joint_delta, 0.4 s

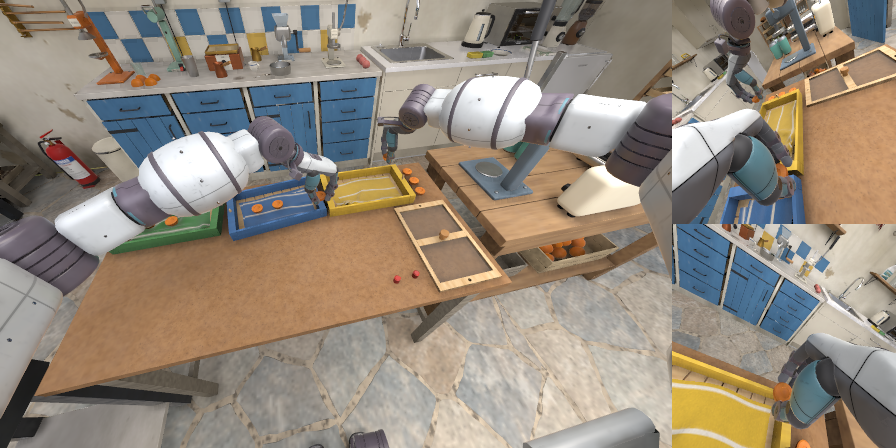R joints 114 52 -100 83 59 -52 55, 899 -365 117, 1 0 -100, 99 -16 1, 30, tips 21 32 154, 30 84 155, 5 83 154. L joints 94 29 -74 97 72 -59 -1, 728 -85 112, 0 -1 -100, -42 91 0, 22, tips 21 -33 153, 30 -69 154, 5 -82 154. Torso joints 449. Base. Head -12 50. Camera 207 -16 600, 63 -13 -77, -21 -98 0

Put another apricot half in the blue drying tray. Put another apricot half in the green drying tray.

R499471500548476478540485t500505499i500497499m500499500 L489581514536457503585486t500497499i500501500m500502499 B500500500
